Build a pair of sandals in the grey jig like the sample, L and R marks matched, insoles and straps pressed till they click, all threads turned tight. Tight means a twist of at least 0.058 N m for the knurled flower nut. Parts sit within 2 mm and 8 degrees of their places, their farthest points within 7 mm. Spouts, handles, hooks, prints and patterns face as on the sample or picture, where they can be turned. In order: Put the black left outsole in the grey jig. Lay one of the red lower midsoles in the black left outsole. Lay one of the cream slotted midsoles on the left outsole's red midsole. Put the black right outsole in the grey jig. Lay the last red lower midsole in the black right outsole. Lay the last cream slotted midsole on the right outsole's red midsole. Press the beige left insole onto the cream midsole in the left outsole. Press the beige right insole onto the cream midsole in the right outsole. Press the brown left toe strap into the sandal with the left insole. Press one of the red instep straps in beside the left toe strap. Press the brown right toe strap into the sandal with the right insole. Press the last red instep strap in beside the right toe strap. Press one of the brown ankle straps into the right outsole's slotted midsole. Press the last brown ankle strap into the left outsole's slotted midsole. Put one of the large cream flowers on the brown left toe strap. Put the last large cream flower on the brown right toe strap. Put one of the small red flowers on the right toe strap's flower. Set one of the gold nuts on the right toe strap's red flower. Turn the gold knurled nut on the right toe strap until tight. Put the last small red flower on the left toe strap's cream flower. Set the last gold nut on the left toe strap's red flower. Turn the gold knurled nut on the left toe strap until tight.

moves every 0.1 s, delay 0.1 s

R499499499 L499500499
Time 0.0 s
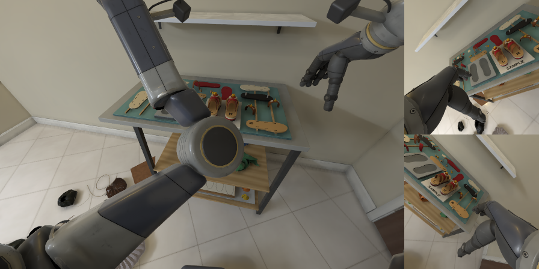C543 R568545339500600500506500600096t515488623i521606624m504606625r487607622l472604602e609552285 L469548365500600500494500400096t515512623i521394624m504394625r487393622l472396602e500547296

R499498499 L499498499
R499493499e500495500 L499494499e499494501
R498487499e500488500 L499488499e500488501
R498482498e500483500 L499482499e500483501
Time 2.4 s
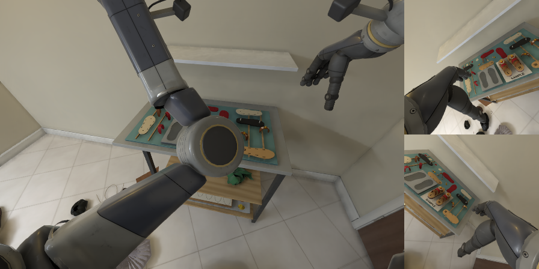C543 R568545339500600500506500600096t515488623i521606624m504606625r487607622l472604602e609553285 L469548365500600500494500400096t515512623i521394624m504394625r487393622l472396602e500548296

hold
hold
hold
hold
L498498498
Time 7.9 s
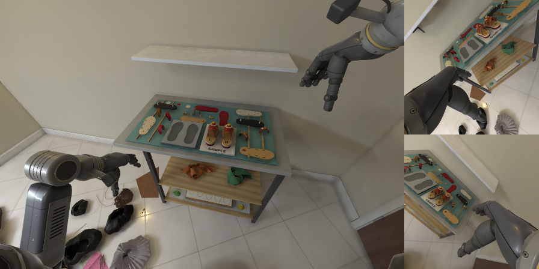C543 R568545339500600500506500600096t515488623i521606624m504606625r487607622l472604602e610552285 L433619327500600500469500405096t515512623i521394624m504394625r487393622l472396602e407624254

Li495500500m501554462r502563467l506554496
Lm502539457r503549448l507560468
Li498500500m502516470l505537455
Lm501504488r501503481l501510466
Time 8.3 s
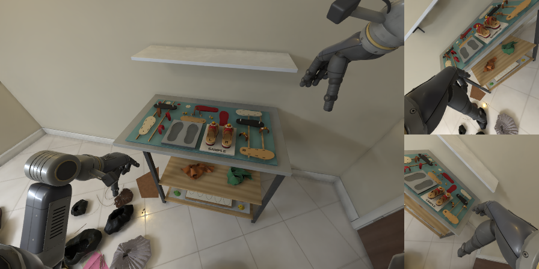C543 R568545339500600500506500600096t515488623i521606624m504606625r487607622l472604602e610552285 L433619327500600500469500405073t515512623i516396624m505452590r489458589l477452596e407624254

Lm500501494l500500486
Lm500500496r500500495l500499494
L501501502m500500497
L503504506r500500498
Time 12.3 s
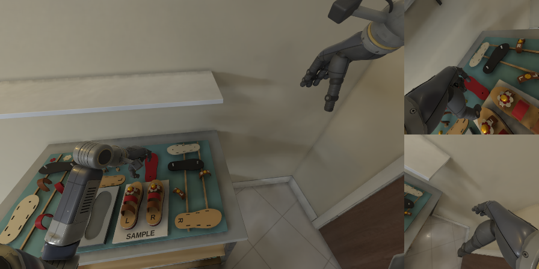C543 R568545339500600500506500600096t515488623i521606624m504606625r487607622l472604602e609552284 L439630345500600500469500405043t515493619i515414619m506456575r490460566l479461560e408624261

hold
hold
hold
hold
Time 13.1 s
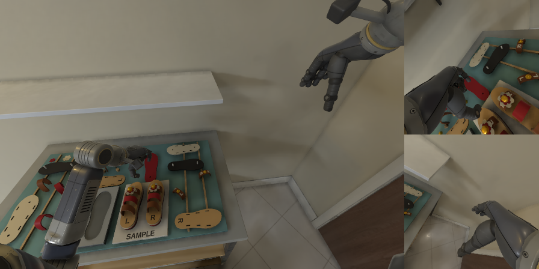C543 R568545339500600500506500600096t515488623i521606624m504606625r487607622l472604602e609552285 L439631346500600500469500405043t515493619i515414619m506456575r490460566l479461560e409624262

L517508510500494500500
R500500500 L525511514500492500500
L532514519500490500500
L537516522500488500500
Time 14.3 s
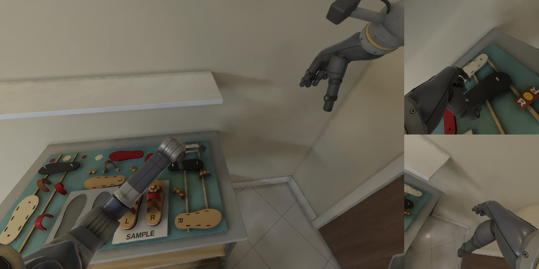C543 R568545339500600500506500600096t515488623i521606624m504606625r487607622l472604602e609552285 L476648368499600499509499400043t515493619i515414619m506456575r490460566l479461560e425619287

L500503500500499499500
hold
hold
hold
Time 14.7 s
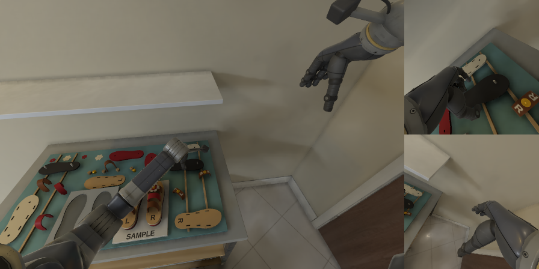C543 R568545339500600500506500600096t515488623i521606624m504606625r487607622l472604602e609552285 L477650369500600499511499401043t515493619i515414619m506456575r490460566l479461560e426619288

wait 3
L500504499
L500510500
L500515500501500500500
L500517500
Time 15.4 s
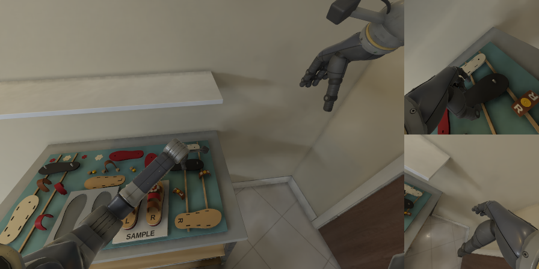C543 R568545339500600500506500600096t515488623i521606624m504606625r487607622l472604602e609552285 L477653369500600499511499401043t515493619i515414619m506456575r490460566l479461560e426620287

L499513499
L500507499t500498497i500504494
L499504499t500495493i500505493
L499504499t500495492i500504492
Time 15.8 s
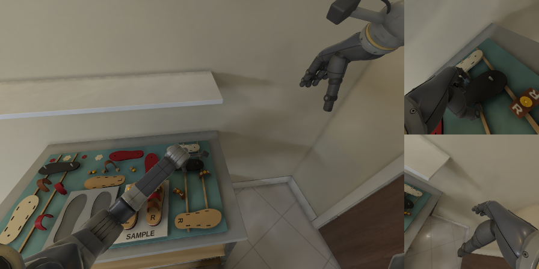C543 R568545339500600500506500600096t515488623i521606624m504606625r487607622l472604602e609552285 L477658369500600500511500401041t515492618i515416618m506456575r490460566l479461560e427621285

L499505499t501496493i501504493
L500504499t501496495i501505496
L500502499t500498501i500502501
Lt499496502i500504502m500500498r500500498l500500498
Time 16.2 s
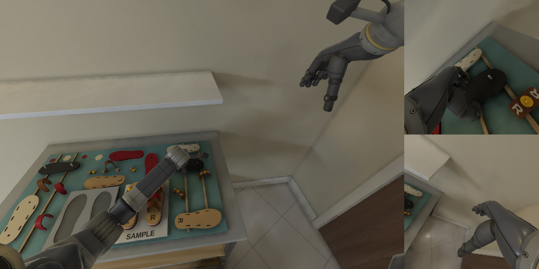C543 R568545339500600500506500600096t515488623i521606624m504606625r487607622l472604602e609552285 L477660369500600500511500401034t516487609i516420608m506456575r490460566l479461560e427622285

Lm500500497r500500497
L499501499t500496501m500500497l501500497
L499501499m500500497r500500497
hold
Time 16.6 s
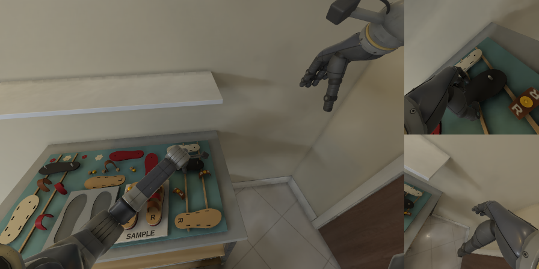C543 R568545339500600500506500600096t515488623i521606624m504606625r487607622l472604602e609552285 L477660370500600501511500401033t515486611i515421610m506456572r490460564l479461558e427622285

hold
L499500499
L499497499
L499490499
L499482499t500497499i500504499m500500499r499499499l500499499e497495507
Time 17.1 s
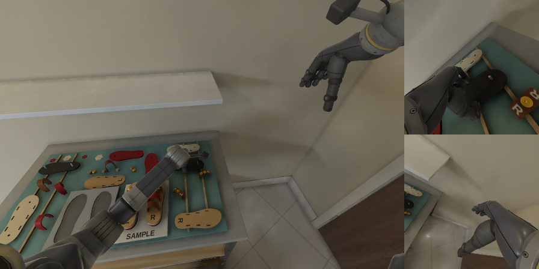C543 R568545339500600500506500600096t515488623i521606624m504606625r487607622l472604602e609552285 L477659369500600500511500401032t515486611i515421611m506456570r490460562l479461556e427622285

L496474496500498500500t501496499e495494508
L490469493500496500500i501505499m500500498r500499499e495495506
L481468489500492500500t500494499i501506498m500500498r500499499l500500499e494497500
L473470484500489500500m500500498r500499498l500500498e493500496
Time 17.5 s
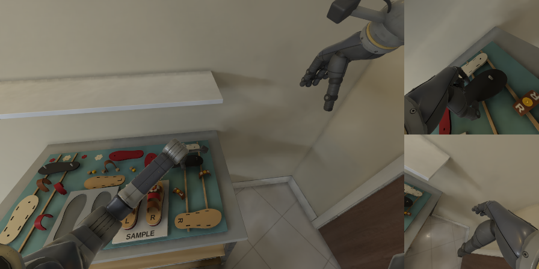C543 R568545339500600500506500600096t515488623i521606624m504606625r487607622l472604602e609552285 L475649368500600500514500401032t516486611i515422611m506456569r490459561l479460555e425620287

L466472479500485500500t500493499i501507498m500500498e492503491
L461474476500483500500t500492499i501508498r500500498l500499498e491503490
L458474475500482501500t500491498m500499498
L458476474499482501500t500490498i501509497m500499498r500499498
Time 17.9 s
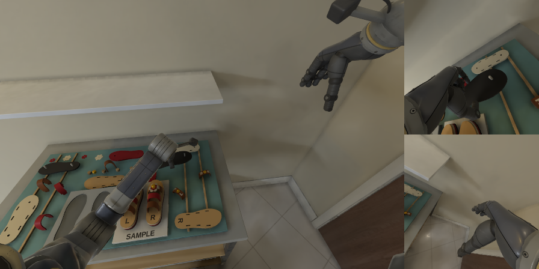C543 R568545339500600500506500600096t515488623i521606624m504606625r487607622l472604602e609552285 L462637360500600501534501406032t515486611i515422610m506456566r490458559l478459553e422621283

L458478474499482500500
L457482474499481500500
L457487474499481500500t501490498m500500499r500500499l500500499
L458491475500482500500e492503487
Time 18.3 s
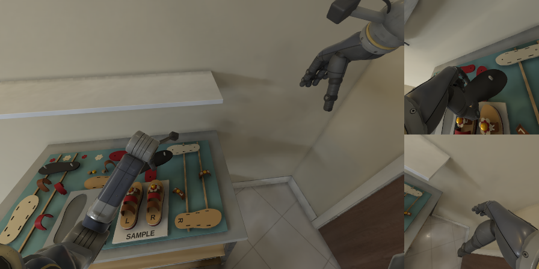C543 R568545339500600500506500600096t515488623i521606624m504606625r487607622l472604602e609552285 L443627350500600500558500419032t515486611i515422610m506455564r490457557l478459552e419623278

L463494478500484501500
L470496482500487500500e508508489
L474497484500488500500e528514489
L470500480499486501500e530515487
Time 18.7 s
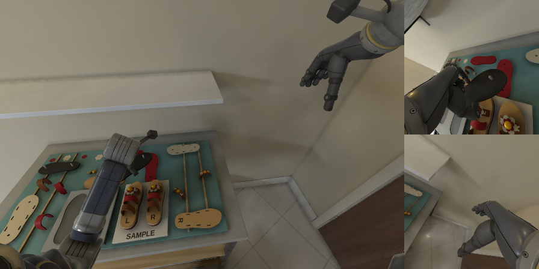C543 R568545339500600500506500600096t515488623i521606624m504606625r487607622l472604602e610552285 L428624341500600501576500435032t515486611i515422610m506455563r490457557l478459551e419625272

L462504476499483501500e517510484
L457509474500482500500e507508481
L456513474500481500500e505507479
L456516473500481501500e506506479
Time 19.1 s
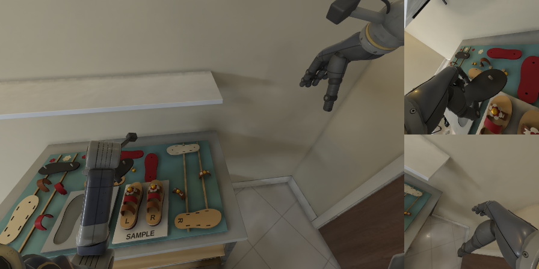C543 R568545339500600500506500600096t515488623i521606624m504606625r487607622l472604602e609552285 L412626331500600500589500454032t515486611i515422610m506455563r490457557l478459551e427630265

L457518474500481501500
L457519474500481500500
L458519474500481500500
L459519475500482501500
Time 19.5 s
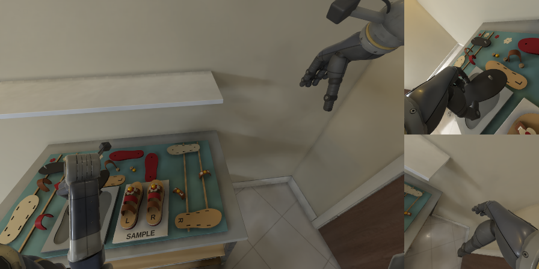C543 R568545339500600500506500600096t515488623i521606624m504606625r487607622l472604602e609552285 L393634321500600500598500482032t515486611i515422610m506455563r490457557l478459551e430633256

L461520476499483501500
L468522480500486500500
L477523486500490500500
L487523491500494501500
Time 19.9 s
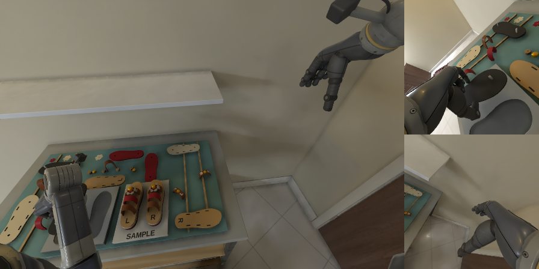C543 R568545340500600500506500600096t515488623i521606624m504606625r487607622l472604602e610552285 L377643311500600500600500506032t515486611i515422610m506455563r490457557l478459551e433634253

L495522496
L499517498
L500511499
L500505499
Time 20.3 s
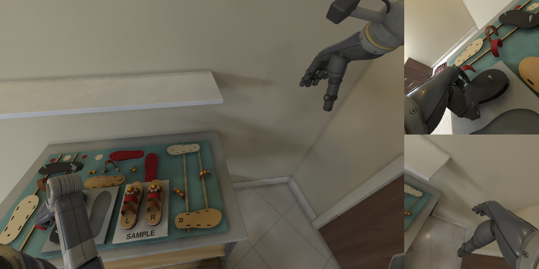C543 R568545340500600500506500600096t515488623i521606624m504606625r487607622l472604602e609552285 L373653309500600500599500512032t515486611i515422610m506455563r490457557l478459551e436635250

hold
hold
hold
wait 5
L500501499500500498500
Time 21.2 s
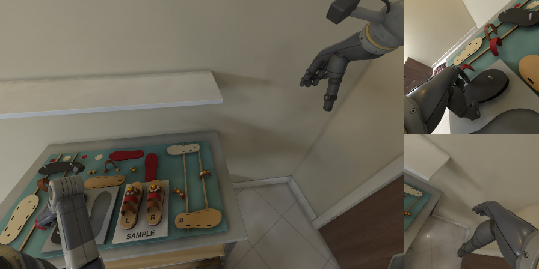C543 R568545340500600500506500600096t515488623i521606624m504606625r487607622l472604602e610552285 L373654309499600500599501512032t515486611i515422610m506455563r490457557l478459551e437635250

L500501499500501497500
L500502499
L500502499
L500503499
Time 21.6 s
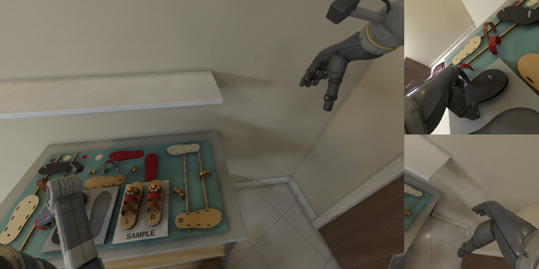C543 R568545340500600500506500600096t515488623i521606624m504606625r487607622l472604602e610552285 L373655309502600500599498511032t515486611i515422610m506455563r490457557l478459551e436635250

L500502499
L500503499
L500504499
hold
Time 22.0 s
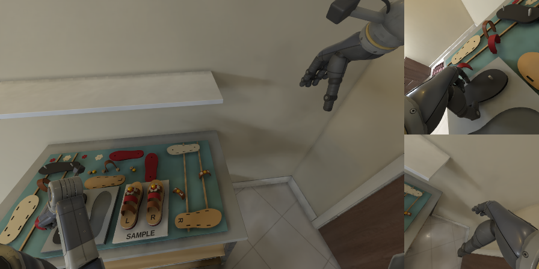C543 R568545340500600500506500600096t515488623i521606624m504606625r487607622l472604602e609552285 L373657309502600500599498511032t515486611i515422610m506455563r490457557l478459551e437635250

hold
hold
Lt500495499i501505499
L500498500t500501500i500501500
L500497500t500502503i500498503
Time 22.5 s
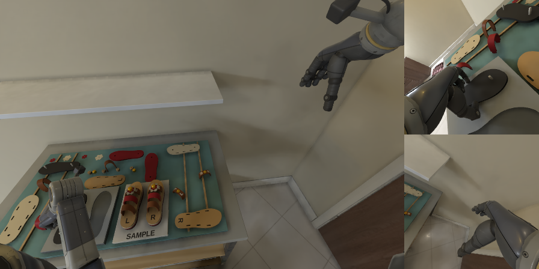C543 R568545340500600500506500600096t515488623i521606624m504606625r487607622l472604602e610552285 L373657309502600500599498511032t515486611i515422610m506455563r490457557l478459551e437635249

L500497499t500502504i500497505
L500498499t500503504i500495506m500501503r500501502l500500501
L500498499t500503502m500501506r500501504l501501504
Lm500501507l500501503
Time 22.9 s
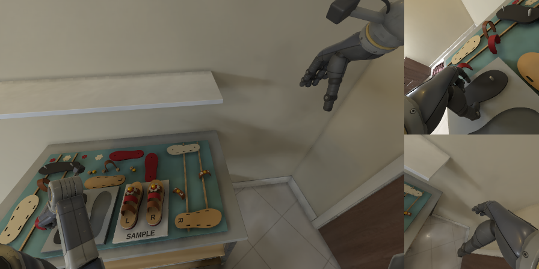C543 R568545340500600500506500600096t515488623i521606624m504606625r487607622l472604602e609552285 L373656309502600500599498511037t515489615i515417616m506456565r490458558l478459552e437635250

Li500499500m500500506r500503504l501502504
Lt500501500m500500504r500502504l501501503
Lm500500503l501501503
L500499499r500500502
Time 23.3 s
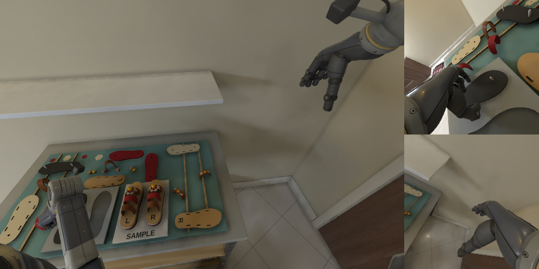C543 R568545340500600500506500600096t515488623i521606624m504606625r487607622l472604602e609552285 L373656309502600500599498511040t515491616i515416617m506456573r490461563l479461557e437635250

L500496499r500500502l500500502
L501491501500501500500t500502503i500498503
L506485506501504500500r500499501
L512480513501508500500r500499501
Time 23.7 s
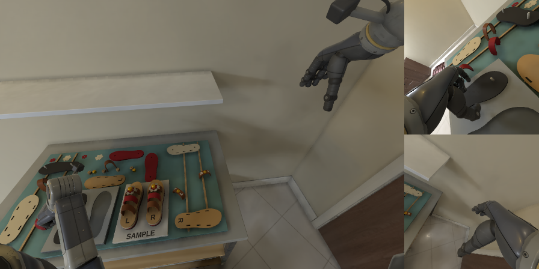C543 R568545340500600500506500600096t515488623i521606624m504606625r487607622l472604602e610552285 L374653310502600500600498510042t515492618i515414619m506457574r490461565l479461559e436635250

L520479521500512500500
L525481528500515500500
L527485532500517500500
L527490534500519500500e488496510
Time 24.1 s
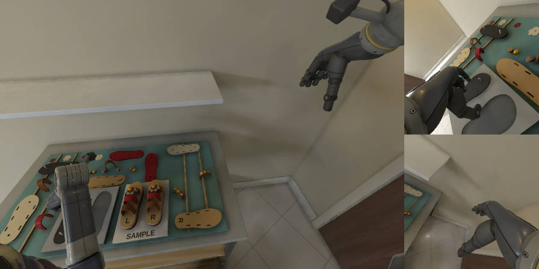C543 R568545340500600500506500600096t515488623i521606624m504606625r487607622l472604602e609552285 L383645320502600500600498490043t515493619i515414620m506457574r490460566l479461559e433634254

L525493534501519500500
L522494533501519500500
L521495534501519500500
L519495534500519499500
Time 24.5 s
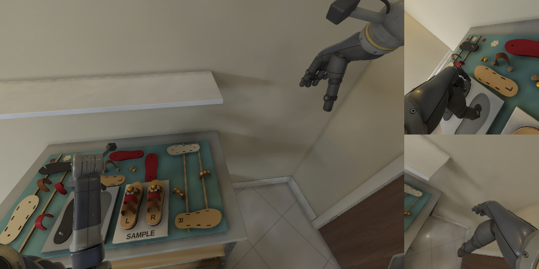C543 R568545339500600500506500600096t515488623i521606624m504606625r487607622l472604602e610552285 L393642335501600500593499462043t515493619i515414620m506457574r490460566l479461559e429632258

L516495533500519499500
L513495532501519500500
L511496532501519500500
L509497532501519500500
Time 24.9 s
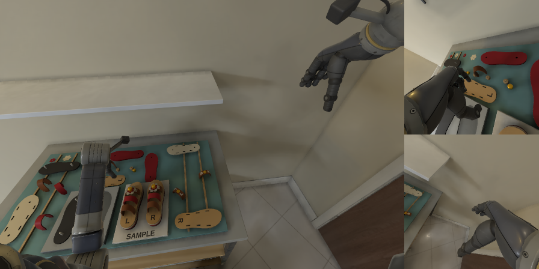C543 R568545339500600500506500600096t515488623i521606624m504606625r487607622l472604602e609552285 L400640350501600499578498438043t515493619i515414620m506457574r490460566l479461559e424629265

L507500532501519500500
L504503532501519500500e487490513
L502507531501519500500e487490512
L499510530501519500500
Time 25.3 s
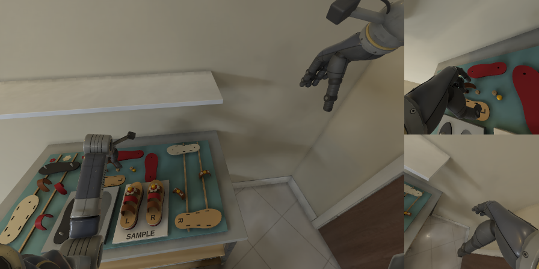C543 R568545339500600500506500600096t515488623i521606624m504606625r487607622l472604602e609552285 L403641364501600499557499418043t515493619i515414620m506457574r490460566l479461559e419625272

L497513530501519500500
L495513530501519500500
L493514529501518500500
L491514528501517500500
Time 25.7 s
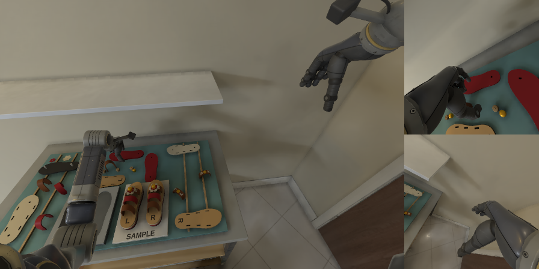C543 R568545339500600500506500600096t515488623i521606624m504606625r487607622l472604602e610552285 L402647378500600498531498405043t515493619i515414620m506457574r490460566l479461559e415620278

L491514523501514500500
L493513516501511500500
L496511508501507500500
L498507503501503500500
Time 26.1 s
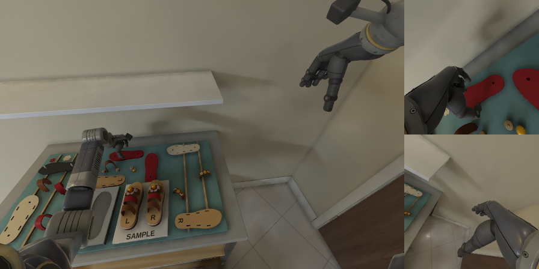C543 R568545339500600500506500600096t515488623i521606624m504606625r487607622l472604602e610552285 L399653387500600499512499401043t515493619i515414620m506457574r490460566l479461559e412614285

L499504500
hold
hold
hold
hold
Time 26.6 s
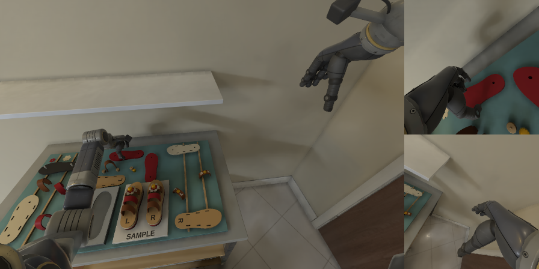C543 R568545339500600500506500600096t515488623i521606624m504606625r487607622l472604602e610552285 L399654387500600499511499401043t515493619i515414620m506457574r490460566l479461559e412614285

hold
L500499499
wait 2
L500503499
L500507499
L500511499
L500512499
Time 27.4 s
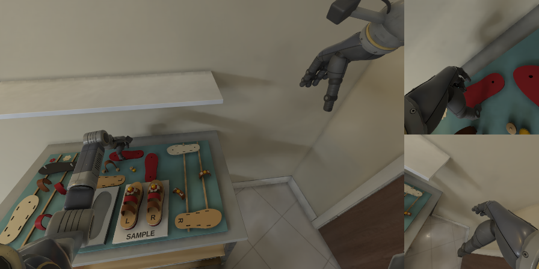C543 R568545339500600500506500600096t515488623i521606624m504606625r487607622l472604602e610552285 L399657387500600499511499401043t515493619i515414620m506457574r490460566l479461559e412614285

L500509499
L500505499t500498497i500504494
L500503499t500495492i500505492
L501504499i500504492
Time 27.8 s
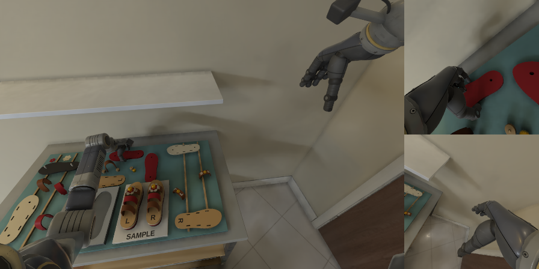C543 R568545339500600500506500600096t515488623i521606624m504606625r487607622l472604602e610552285 L399660388500600499511499401039t516491617i515417616m506457574r490460566l479461559e413615285

L501504499t500496493i500504493
L500504499t501495495i501505496
Lt500498499i500501500
L500501499t499497502i500504501r500500499
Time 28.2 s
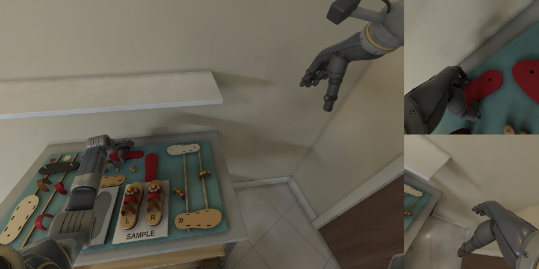C543 R568545339500600500506500600096t515488623i521606624m504606625r487607622l472604602e610552285 L399662388500600499511499401033t516486609i516420608m506457574r490460566l479461559e413615285

L500500499t499497502i500505500m500500498r500500497l500500498
L500500499500500500500t500496500i501506499m500500497
L500500499m500500497r500500497l501500497
Lm500500497r500499498l501499498
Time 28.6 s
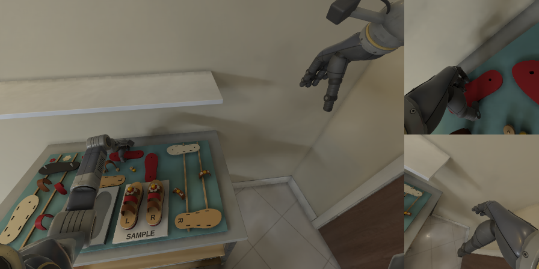C543 R568545339500600500506500600096t515488623i521606624m504606625r487607622l472604602e609552285 L399662388500600499511499401033t516486610i515420610m506456572r490460563l478461558e413615285

hold
hold
L500498498
L500496499
L502491499500502500500
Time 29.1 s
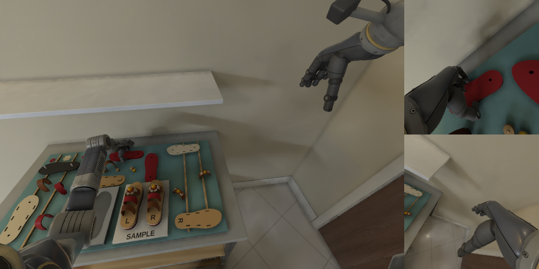C543 R568545339500600500506500600096t515488623i521606624m504606625r487607622l472604602e610552285 L399662387500600499511499401033t516487610i516421610m506456569r491459562l479460556e413615285

L506486498501504500500t500494499m500500499r499500499l500500499
L512483497501507500500t500493499i501506498m500500498r499500498
L517483495500511500500
L521484493500514500500t500492499i501508498m500499498r500499498l500499498e496499499
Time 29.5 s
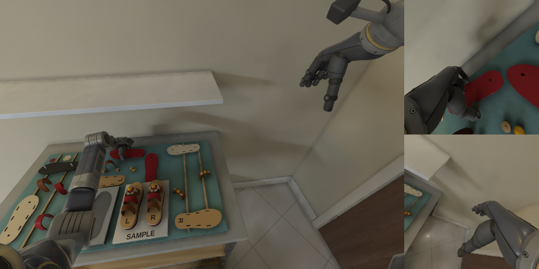C543 R568545339500600500506500600096t515488623i521606624m504606625r487607622l472604602e610552285 L403656387500600500503500400033t516487610i516421609m506456568r490459561l479460555e413615285

L523486491500517500500
L521487488500518500500t500490499i501509498m500499498r500499498l500499498
L517487485500519499500
L513488482500519499500t500489498i501510497m500500498r500499498l500500498
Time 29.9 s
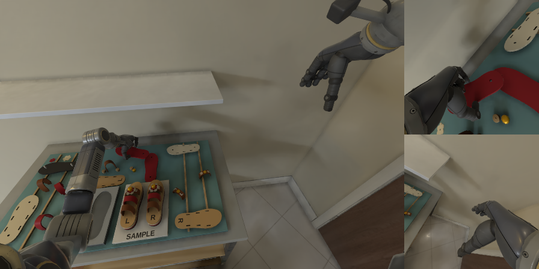C543 R568545339500600500506500600096t515488623i521606624m504606625r487607622l472604602e610552285 L411650383500600500477500403034t516487611i516421609m506455566r490458558l478459553e411616283

L509487480500518500500
L505487477500518500500
L501488474499518500500
L496488471499518500500t500488498m500500499r500499499
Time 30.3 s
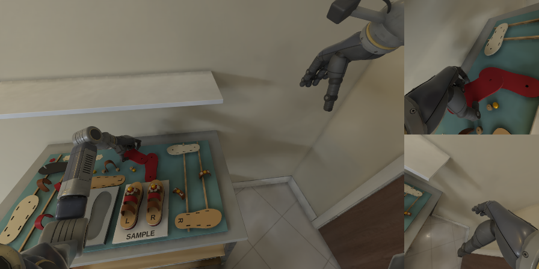C543 R568545339500600500506500600096t515488623i521606624m504606625r487607622l472604602e610552285 L415645374500600500451500413034t516487611i516421609m506455564r490457557l478459551e410617280

L493488469500519499500
L488488466500519499500
L484490464499518500500
L480493461499518500500e487497486
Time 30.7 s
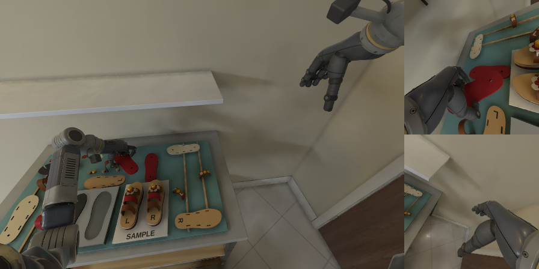C543 R568545339500600500506500600096t515488623i521606624m504606625r487607622l472604602e610552285 L411640360500600500429500430033t515486611i516421609m506455563r490457556l478459551e406617275

L477496459500518500500e486497484
L473501458500517500500
L471505457499516500500
L470507457499516500500
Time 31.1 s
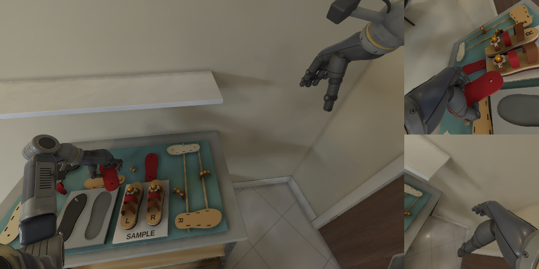C543 R568545339500600500506500600096t515488623i521606624m504606625r487607622l472604602e610552285 L401639343500600501413500451033t515486611i516421609m506455563r490457556l478459551e401617268

L469507458499515500500e483492479
L468507458499514500500e475485473
L467507458499513500500e473481471
L468508460499513500500e475478472
